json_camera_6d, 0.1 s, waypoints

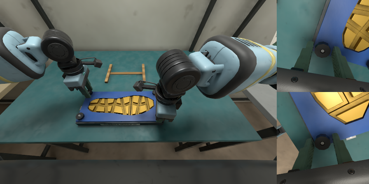R 81 87 357, 1 62 78, 13 -78 61, 36. L -230 -1 427, -1 63 78, 14 77 -62, 36. Base. Head 0 52. Camera 390, 0 -62 -78
{"right": {"position": [0.081, 0.087, 0.357], "rotation": [-0.991, -0.095, 0.091, 0.131, -0.779, 0.613], "gripper": 0.036}, "left": {"position": [-0.230, -0.001, 0.427], "rotation": [0.990, -0.104, 0.094, 0.140, 0.769, -0.624], "gripper": 0.036}, "base": [0.000, 0.000, 0.000], "head": [0.000, 0.900]}

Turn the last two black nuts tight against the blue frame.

{"right": {"position": [0.081, 0.087, 0.357], "rotation": [-0.699, 0.567, -0.436, -0.715, -0.545, 0.438], "gripper": 0.036}, "left": {"position": [-0.230, -0.001, 0.427], "rotation": [0.480, -0.678, 0.556, 0.877, 0.373, -0.302], "gripper": 0.036}, "base": [0.000, 0.000, 0.000], "head": [0.007, 0.899]}
